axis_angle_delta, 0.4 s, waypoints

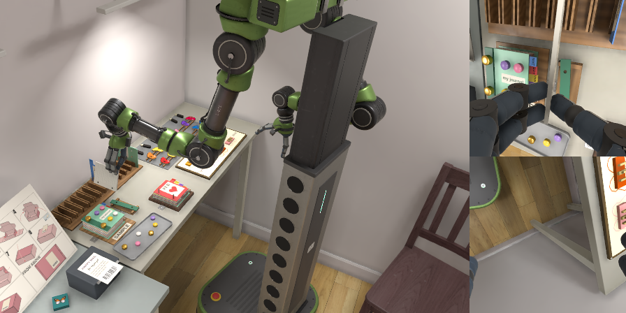R 190 -221 129, 41 0 -91, 91 0 41, 126, tips 0 -75 146, 12 74 147, -12 74 147. L 483 374 157, -8 36 -93, 21 -90 -37, 0, tips 0 9 145, 12 -7 146, -12 -7 146. Base. Camera -586 1140 1179, 47 -66 -59, -78 -62 8

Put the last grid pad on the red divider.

right position: 0.0 0.0 0.0; rotation: 0.88 -0.44 0.15 0.1; index: 0.0 0.0 0.0; middle: 0.0 0.0 0.0
left position: -7.9 -8.3 -1.5; rotation: 0.97 0.24 0.01 28.3; thumb: 0.0 -0.7 -0.4; index: 0.0 0.6 -0.3; middle: 0.0 0.6 -0.3
